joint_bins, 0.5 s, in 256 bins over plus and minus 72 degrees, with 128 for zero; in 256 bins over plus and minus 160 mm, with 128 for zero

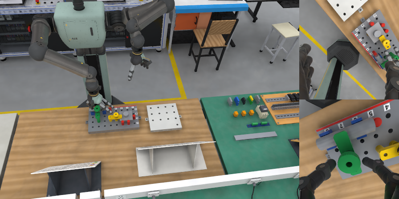R joints 101 -2 -117 88 -63 11 106, 491 54 125, 0 0 -100, 28 96 0, 47, tips 0 -33 145, 23 101 131, 0 31 146, -23 103 129. L joints 152 58 -135 127 -82 29 -75, 405 330 353, 0 0 -100, 72 -69 0, 126, tips 0 76 145, 23 -74 147, 0 -74 147, -23 -74 147. Torso joints 790. Base. Camera 1481 222 1379, -63 11 -77, 13 99 4

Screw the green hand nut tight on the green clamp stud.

139 122 113 132 146 137 39 96 128 128 128 128 127 128 128 128 128 128 128 128 128 128 128 128 128 128 128 255 128 128 128 128 128 128 128 128 128 128 128 128 129 128 128 128
